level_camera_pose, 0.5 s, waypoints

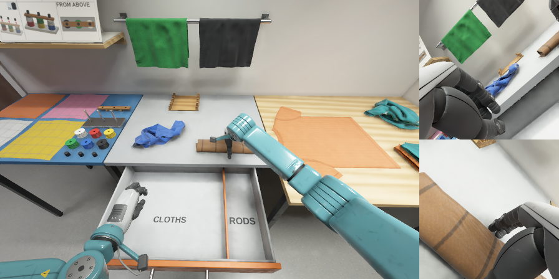R 81 516 477, 0 100 0, 1 0 100, 96, tips 15 -9 124, 21 103 125, 4 103 125. L -208 483 227, 0 82 58, -1 58 -82, 10, tips 15 -35 125, 21 -59 125, 4 -60 125. Base. Head 0 45. Camera 1291, 0 71 71, 100 0 0
R520629369500600500501500600096t500500500i500500500m500500500 L448621307500582558499558418010t500500500i500500500m500500500 B500500500 E500500

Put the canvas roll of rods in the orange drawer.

R520630369500600501501499600073t501518503i500490502m500494501 Li501500500 B499500500
